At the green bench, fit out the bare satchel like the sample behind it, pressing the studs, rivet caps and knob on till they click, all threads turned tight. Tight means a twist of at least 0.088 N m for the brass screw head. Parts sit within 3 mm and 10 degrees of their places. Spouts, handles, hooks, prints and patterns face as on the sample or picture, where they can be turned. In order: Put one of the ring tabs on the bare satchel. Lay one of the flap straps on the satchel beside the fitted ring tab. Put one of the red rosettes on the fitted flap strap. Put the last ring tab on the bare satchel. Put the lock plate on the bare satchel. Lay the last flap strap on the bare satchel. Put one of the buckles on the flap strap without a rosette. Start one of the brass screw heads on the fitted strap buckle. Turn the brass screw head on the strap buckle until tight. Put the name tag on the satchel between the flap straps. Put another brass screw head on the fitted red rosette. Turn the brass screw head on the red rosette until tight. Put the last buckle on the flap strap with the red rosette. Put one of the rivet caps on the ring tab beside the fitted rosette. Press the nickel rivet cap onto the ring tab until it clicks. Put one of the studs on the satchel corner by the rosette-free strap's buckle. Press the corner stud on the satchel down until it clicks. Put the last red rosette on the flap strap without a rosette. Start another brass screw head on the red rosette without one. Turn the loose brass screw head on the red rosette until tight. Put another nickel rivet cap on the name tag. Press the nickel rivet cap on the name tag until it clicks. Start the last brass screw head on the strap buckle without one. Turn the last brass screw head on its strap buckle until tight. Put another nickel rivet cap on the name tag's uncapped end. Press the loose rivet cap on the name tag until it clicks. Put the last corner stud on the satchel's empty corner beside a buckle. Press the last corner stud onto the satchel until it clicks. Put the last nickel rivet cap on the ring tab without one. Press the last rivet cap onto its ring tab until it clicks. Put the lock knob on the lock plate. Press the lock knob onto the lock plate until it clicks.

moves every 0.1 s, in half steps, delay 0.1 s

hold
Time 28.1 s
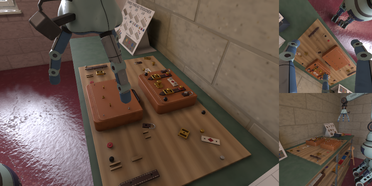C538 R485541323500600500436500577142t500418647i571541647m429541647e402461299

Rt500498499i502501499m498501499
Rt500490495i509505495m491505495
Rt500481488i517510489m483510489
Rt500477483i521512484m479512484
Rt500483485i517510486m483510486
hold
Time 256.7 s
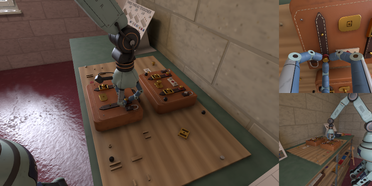C538 R492605374500600501517499598020t500482632i516509632m485509633e442478341

R500500500500398500500
R500500500500434500500
R500500500500476500500
hold
hold
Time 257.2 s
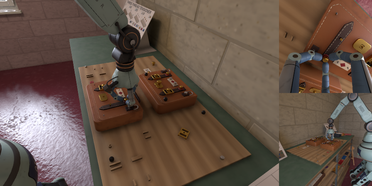C538 R492605375500600500458500591020t500482632i516509632m485509633e442478341

R500502500500508500500t500505500i496498500m504497500
R500502500500514500500
R500502500500520500500i496498500m504497500
R500500500500528500500t500504500i496498500m501500500
R500500500500544500500t500499500i498499500
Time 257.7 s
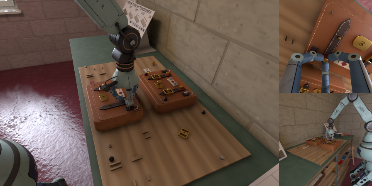C538 R492605375500600500470500595012t500486632i512507633m488507633e442478341

R500500500500562500500t500503498i495497497m506496496
R500500500500582500500t500506495i490494492m511493492
R500500500500598500500t500511493i486492488m515491488
R500500500500604500500t500510493
R500498500502606501500
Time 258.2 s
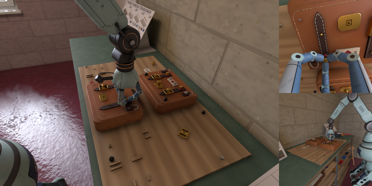C538 R492605375500600500539500592009t500487632i511506632m489506632e442478341

R500498500502608501500t500509494
R500498500500606500500
R500498500499606502500
R500498500500606500500
R500498500500606500500
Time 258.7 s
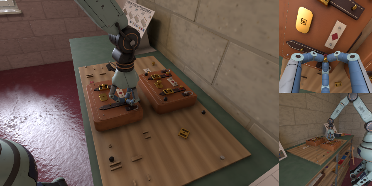C538 R492605374500600500600500508009t500487632i511506632m489506632e442478341

R500498500502606501500
R500498500502606501500
R500498500500606500500
R500498500500606500500
R500498500500606500500
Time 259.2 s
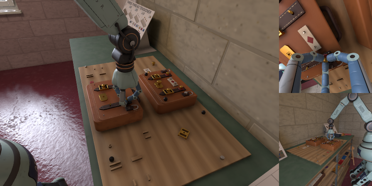C538 R492605374500600500562500421009t500487632i511506632m489506632e442478341

R500498500500606500500
R500498500499606502500
R500498500499608502500
R500498500500608500500
R500498500500606500500
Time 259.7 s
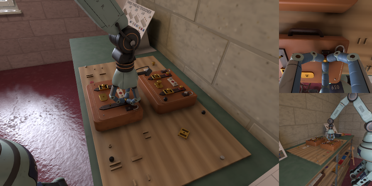C538 R492605375500600500468500405009t500487632i511506632m489506632e442478341

R501498498500600500500
R501498498500564500500
hold
hold
hold
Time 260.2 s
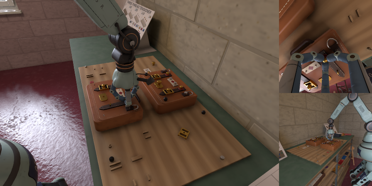C538 R492605375500600500428500431009t500487632i511506632m489506632e442478341

R501498498500492500500t500505497i493497495m507495495
R501498498500484500500t500499500i499500500m501500500
R501498498500468500500t500498500i502501500m498501500
R500500500500450500500t500496500i504502500m497502500
R500500500500426500500m498502499
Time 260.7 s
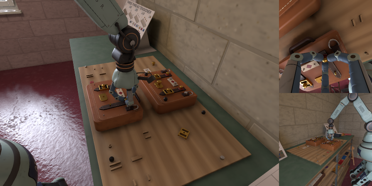C538 R492605374500600500445500416014t500485632i512507632m487507633e442478341

R500500500500406500500i502501500
R500500500501396498500m498501500
R500500500501394498500i501500500m499501500
R500500500500396500500
R500500500500396500500t500499501i501501501
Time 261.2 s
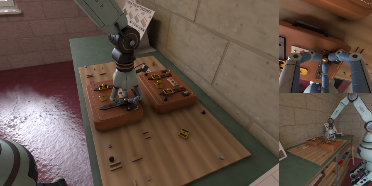C538 R492605374500600500535500406018t500483632i515508632m485508632e442478341

R500500500500396500500
R500500500500394500500
R500500500500394500500
R500500500501396498500
R500500500501396498500
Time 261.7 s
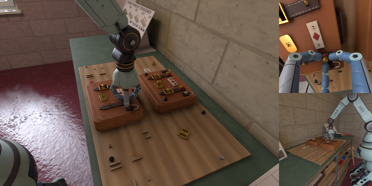C538 R492605374500600500594501467019t500482633i515509633m485509632e442478341

R500500500500402500500
R500500500500438500500
R500500500500478500500
hold
hold
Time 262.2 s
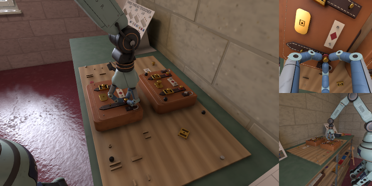C538 R492605374500600500597500523019t500482633i515509633m485509632e442478341

hold
hold
hold
R502502501
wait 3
R498500499500506500500t500505500i496497500m504498500
R498500499500514500500
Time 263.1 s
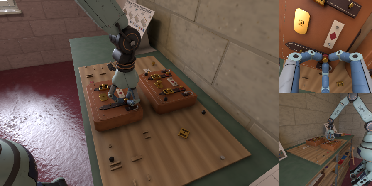C538 R493605375500600500597500523019t500482633i515509633m485509632e443478342

R500500500500520500500t500505500i495497500m504498500
R500500500500528500500i498499500m504498500
R500500500500544500500t500502498i497498497m502498498
R500500500500560500500t500506495i491495493m508495494
R502500501500578500500t500510493i486493489m512492490
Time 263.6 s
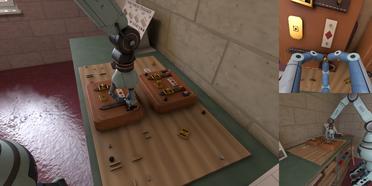C538 R492605374500600500600500498011t500486633i512507633m489507633e442478341

R502500501500590500500t500510493i485492489m513492489
R500498500500596500500t500510493
R500498500500598500500
R500498500500598500500
R502498501502600501500
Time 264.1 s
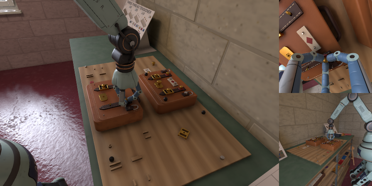C538 R492606374500600500560500420009t500487632i511506632m489506632e442478342

R502498501502598501500
R502498501500598500500
R502498501499598502500
R502498501499598502500
R502498501500598500500
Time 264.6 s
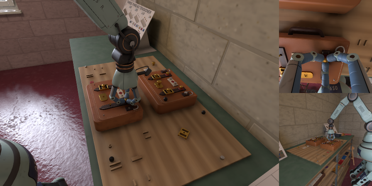C538 R492606374499600500482500402009t500488632i511506632m489506632e443478342

R500498500500590500500
R501498498500558500500
R503498499500522500500
hold
hold
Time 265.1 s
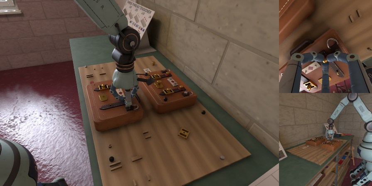C538 R492606375500600501428500431009t500488632i511506632m489507632e443478342

R500498500500492500500t500505497i493496495m507495495
R501498498500482500500t500501500i499500500m501500500
R501498498500468500500t500498500i502501500m498501500
R500498500500452500500t500496500i504502500m497502500
R500500500500428500500t500496499
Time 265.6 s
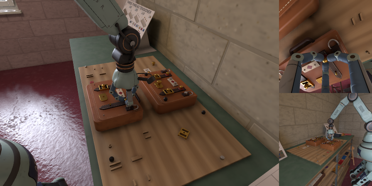C538 R492605374500600501441500419013t500486633i512507633m487507633e443478341

R500500500500410500500
R500500500500404500500t500499500m499501500
R500500500501402498500i501501500m499501500
R500500500501402498500
R500500500500402500500m499500500
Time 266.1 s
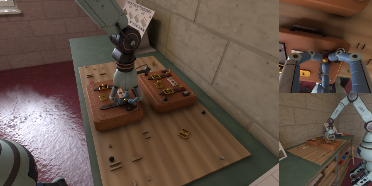C538 R492605375500600501521501402018t500483632i515509632m485509632e442478341

R500500500500402500500t500499500
R500500500501400498500
R500500500501402498500
R500500500500402500500
R500500500498400499500
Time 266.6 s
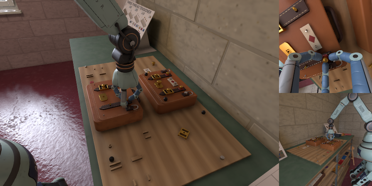C538 R492605375500600501590500457020t500482632i515509632m485509632e443478341

R500500500500402500500
R500500500500404500500
R500500500500402500500
R500500500500402500500
R500500500501408498500
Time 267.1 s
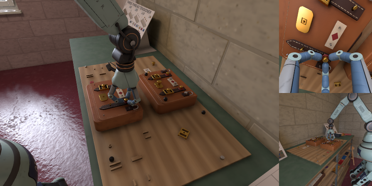C538 R492605374500600500593500538020t500482632i515509632m485509632e443478341

R500500500501442498500
R500500500500480500500
hold
hold
R500500500500506500500t500505500i496497500m504498500
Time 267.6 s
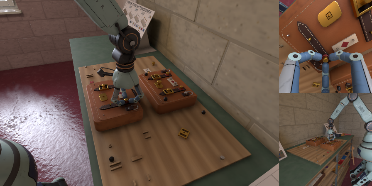C538 R492605375500600500568500573020t500482632i515509632m485509632e443478341

R500500500500514500500
R500500500500520500500t500505500i496497500m504498500
R500500500500528500500t500502500i496498500m504497500
R500500500500544500500t500499500i499500500m500499500
R500500500500560500500t500503498i494497496m505497496
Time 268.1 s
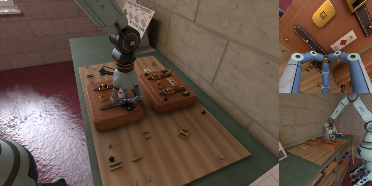C538 R492605375500600500581500559011t500486633i512507633m489507633e442478341

R500500500499580502500t500508494i489494491m511494491
R500500500499598502500t500511492i485492487m514492488
R500500500500606500500t500510493i486492488
R500498500500608500500i486492489m513492490
R500498500500608500500
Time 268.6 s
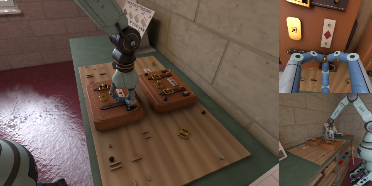C538 R492606374500600500598500481009t500487631i511505632m490507632e443478342

R500498500500608500500m512491490
R500498500500608500500i485495489
R500500500500608500500
R500500500500608500500i484498489m510487489
R502500501502608501500
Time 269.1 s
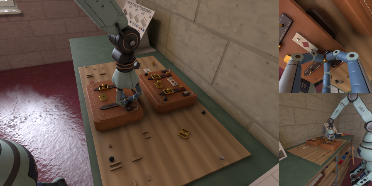C538 R492605374500600500537500407010t500487632i513502632m492510632e442478342

R500500500502608501500i483499489m508485489
R500498500500608500500
R498498499499608502500i483503490m507481489
R497500501500600500500
R497500501500564500500i484506491m505478488
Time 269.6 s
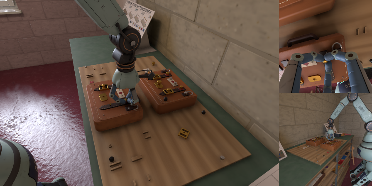C538 R493605374499600500442500418009t500488631i511498630m494513631e443478341

R496498502
Ri485509493m504477489
hold
R499500502500500500500i485511493
hold
hold
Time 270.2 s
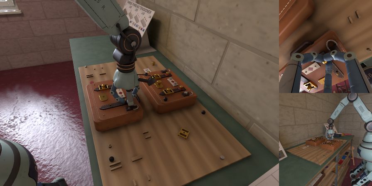C538 R493606374499600501427500431008t500489631i509497630m494514631e443478341

hold
R500500500500500500500
hold
hold
hold
R500500500500500500500
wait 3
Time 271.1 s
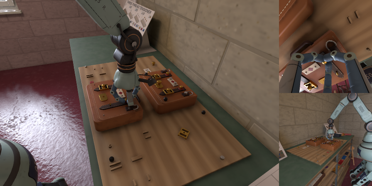C538 R493605374499600501427500432007t500489631i509498630m493513632e443478341

Rt500507494i487511493
R498500503500496500500t500504497i494503496m506488493
R494500505498488499500t500499500i500501500m501499500
R494498505499476497500t500497500i502502500m498501500
R494498505501462498500t500495500i503503500m496502500
R496500502500444500500t500496500i503503500m495502500
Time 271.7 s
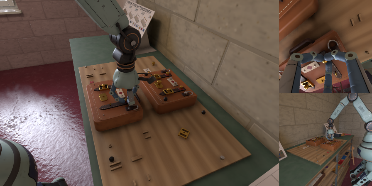C538 R493605375500600500440500420013t500486631i513499631m492514631e442478341

R498500499500424500500t500498500i501502499
R498500499500412500500
R500500500501410498500i499501500
R500500500501408498500i499500500
R500500500500408500500
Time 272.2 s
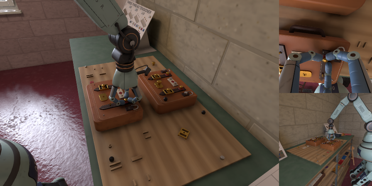C538 R492605375500600500515500401017t500483631i514501630m489516632e442478341

R500500500500408500500
R500500500500408500500
R500500500500408500500
R500500500500408500500i499499499
R500500500500426500500
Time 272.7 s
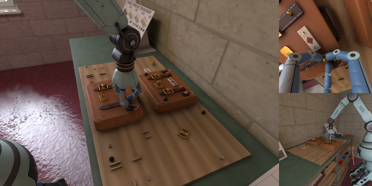C538 R492605375499600500579501439017t500483631i514501630m489516632e442478341

R500500500500460500500
hold
hold
R500500500500504500500t500503502i499506503m499491501
R500500500500508500500i500507503
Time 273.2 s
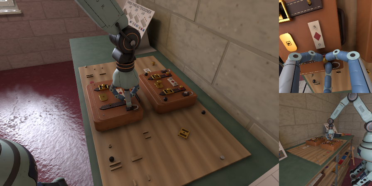C538 R492605375499600500592501461016t500484631i513502630m488514632e443478342

R500502500500512500500t500504501m501492500
R500502500500516500500t500499500m503496500
R500500500500526500500t500499500i499500500m500499500
R500500500500538500500t500507496i490495494m508495494
R500500500500550500500t500513492i484491487m515491487
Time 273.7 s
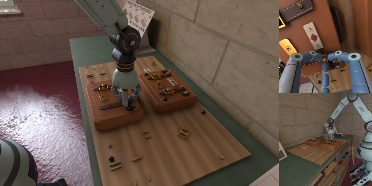C538 R492605374499600500584501446013t500485632i513507632m488507633e443478342

R500500500500560500500i486492489
R500500500500566500500t500512492i484492488m515490487
R500498500500566500500i484493487m514489487
R500498500500566500500
R500500500500568500500i482495487m513487487
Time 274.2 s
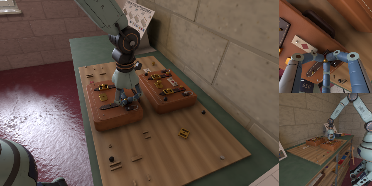C538 R492606374500600500536500407009t500488632i513503631m492510631e442478341

R502500501500568500500
R502500501500564500500t500514490i479496485m513484485
R500500500500548500500t500515488i477496482m515481482
R500498500500532500500t500513489i479499485m513481484
R500498500500524500500t500515488i476498483m514480482
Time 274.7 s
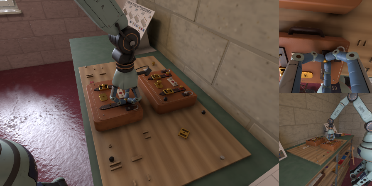C538 R492606375500600500490500401010t500488632i513501631m493511631e443478342

R500498500500522500500t500516486i474498480m515478479
R500498500500522500500m515477479
R500498500502522501500i474499480
R500498500502522501500
R500498500501524498500
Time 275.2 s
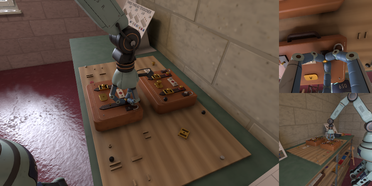C538 R493606374499600500468500405009t500488632i513501631m492512631e443478342

R498498499501522498500i474500480m515476478
R500498500500522500500
R500498500500524500500i473502480m515475478
R499498502500524500500m514475479
R499498502500522500500
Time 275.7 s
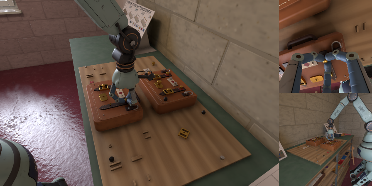C538 R493606374500600500448500414009t500488632i512501631m492512631e443478342

R500500500500522500500t501516486i473503481m513474479
R497500501501522498500
R497500501503522499500
R497500501502524501500i474503480m514473478
R497500501500522500500
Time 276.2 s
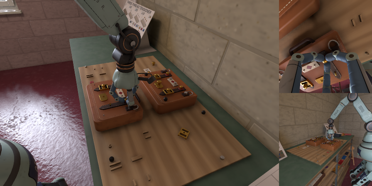C538 R493605374499600501434500425009t500488632i511502631m490510632e443478341

R496500502498514499500t501517486i474503481
hold
R500500500500498500500
hold
Rt501516486i474504481
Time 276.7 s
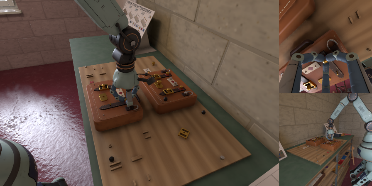C538 R493606374500600500429500429008t500488632i511503631m488508632e443478342

hold
hold
Rt500510493i484501490m513486488
R497498501t500501499i500499499m503499499
Rt500498500i504498501m500502500
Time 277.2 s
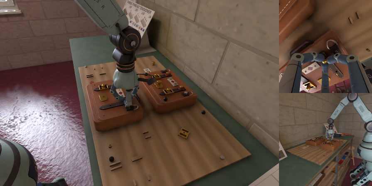C538 R493605374500600500429500430009t500488632i507508631m487507633e443478341

Rt500496500i505500501m498503500
Rt500494499i507501500m495503499
Rt500494499i508501500
Rt500497500i505501501m498501500
Ri502502501
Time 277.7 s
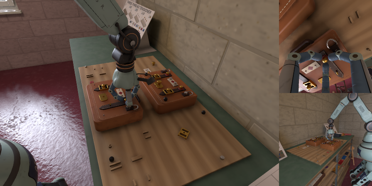C538 R493605374500600500429500430023t500480632i517508632m483511632e442478341

Rm500499501
Rm500499500
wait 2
R500482500t500489501i509506500m491505500
R507466497t500487501i511506500m489506500
R526462487500498500500t500490501
R549474475502496501500t500496499
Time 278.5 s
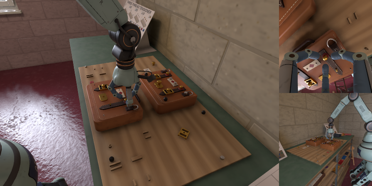C538 R493602374500600500429500430038t500472633i523513632m477513633e441477340

R570492466500494500500
R582512459500492500500
R584522459500490500500
R583524458500490500500
R583524458498492499500
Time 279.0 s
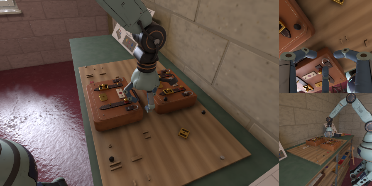C538 R512601365499600501433500425048t500468632i528515632m472516633e450482337

R586526457499492497500
R586526457499490497500
R583524458498490499500
R575520462498490499500
R564518467501492498500
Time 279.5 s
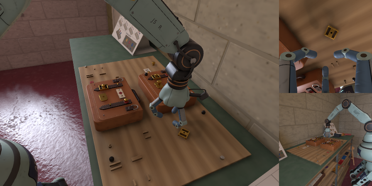C538 R534608354499600500440499420048t500468632i528515632m472516633e466494334

R548514477501494498500
R532510486499496497500
R517504493
hold
R500500500500500500500
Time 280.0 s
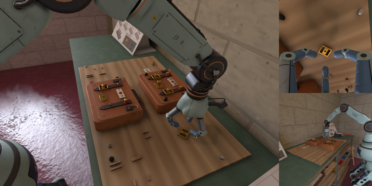C538 R546611348500600500444500417048t500468632i528515632m472516633e473502332

hold
hold
R499514502504500501500
R499526502507500500500
R499532502509502501500
R501534503508502503500
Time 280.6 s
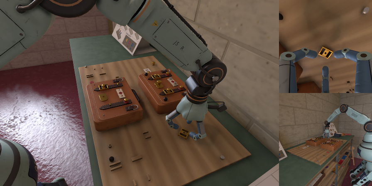C538 R546615348499600504444503417048t500468632i528515632m472516633e474503332

R502534501506500502500
R500532500
R498524499500500500500
R500514500
Ri500501501
